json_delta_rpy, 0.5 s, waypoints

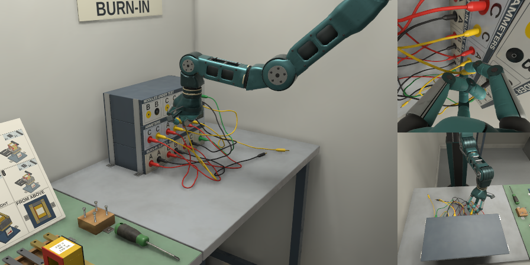R 663 67 1018, 59 -33 -74, 63 -37 68, 20, tips 0 29 106, 9 5 149, -13 7 150. Base. Camera -133 1079 1441, 55 -77 -34, -82 -58 -1

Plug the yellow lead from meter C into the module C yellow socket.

{"arm": {"position": {"x": -3.0, "y": -6.4, "z": 25.8}, "rotation": {"roll": -4.1, "pitch": 6.2, "yaw": 16.7}, "grip": 0.12, "index": {"index_x": -20.3, "index_y": -11.6, "index_z": -15.1}, "middle": {"middle_x": 21.1, "middle_y": -12.0, "middle_z": -14.9}}, "base": {"forward": 0.2, "left": 0.0, "turn_left": 0.0}}
